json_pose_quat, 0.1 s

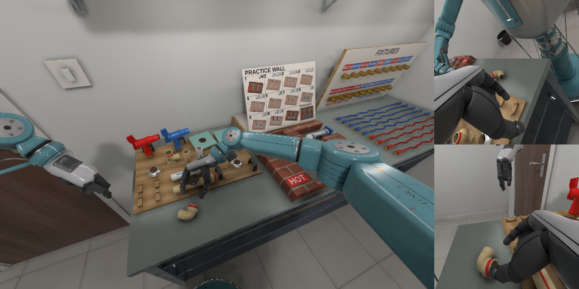R 394 79 69, -66 17 -73, 20 98 5, 28, tips 15 17 125, 15 76 126, 7 43 74. L 363 341 123, 0 1 -100, 20 98 1, 29, tips 15 -17 124, 15 -77 125, 6 -44 74. Base. Head 0 43. Camera 154 0 510, 73 0 -68, 0 -100 0
{"right": {"position": [0.394, 0.079, 0.069], "rotation": [0.364, -0.083, -0.926, -0.058], "gripper": 0.028, "thumb": [0.015, 0.017, 0.125], "index": [0.015, 0.076, 0.126], "middle": [0.007, 0.043, 0.074]}, "left": {"position": [0.363, 0.341, 0.123], "rotation": [0.000, 0.098, 0.995, 0.003], "gripper": 0.029, "thumb": [0.015, -0.017, 0.124], "index": [0.015, -0.077, 0.125], "middle": [0.006, -0.044, 0.074]}, "base": [0.000, 0.000, 0.000], "head": [-0.002, 0.751]}

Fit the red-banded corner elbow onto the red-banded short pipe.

{"right": {"position": [0.393, 0.075, 0.057], "rotation": [0.362, -0.083, -0.927, -0.058], "thumb": [0.016, 0.017, 0.125]}, "left": {"thumb": [0.015, -0.016, 0.124], "index": [0.015, -0.076, 0.125], "middle": [0.006, -0.043, 0.074]}}
